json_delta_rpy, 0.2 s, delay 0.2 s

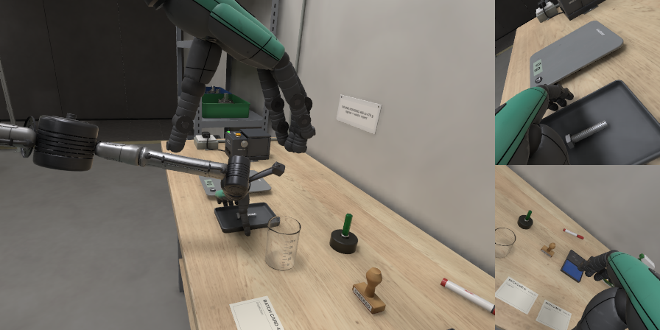R 511 7 349, 0 0 -100, 100 0 0, 96, tips 15 -12 123, 21 106 124, 4 106 125, -13 107 122, -28 104 102. L 658 383 9, 22 6 -97, 0 -100 -6, 96, tips 8 26 116, 21 -116 118, 4 -115 120, -13 -115 117, -29 -112 97. Camera 426 -265 432, 32 87 -37, 94 -32 6

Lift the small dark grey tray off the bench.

{"left": {"grip": 0.95, "thumb": {"thumb_x": 0.3, "thumb_y": -21.0, "thumb_z": 2.4}, "index": {"index_x": -0.4, "index_y": 11.1, "index_z": 0.9}, "middle": {"middle_x": -0.4, "middle_y": 9.0, "middle_z": 1.2}, "ring": {"ring_x": -1.0, "ring_y": 10.1, "ring_z": 0.1}}}
